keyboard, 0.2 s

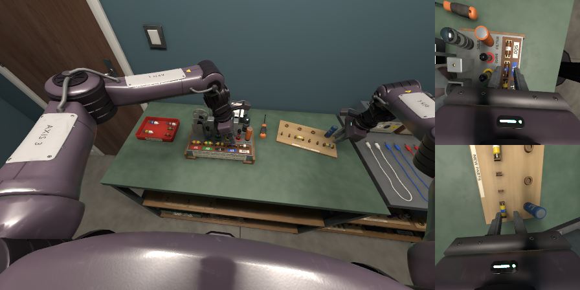R 566 535 442, -8 98 20, 36 -16 92, 25. L 66 478 400, 34 94 -3, -10 0 -100, 27. Base. Camera 610, 0 80 60, 100 0 0

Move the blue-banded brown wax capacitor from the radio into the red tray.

L> a2 w1
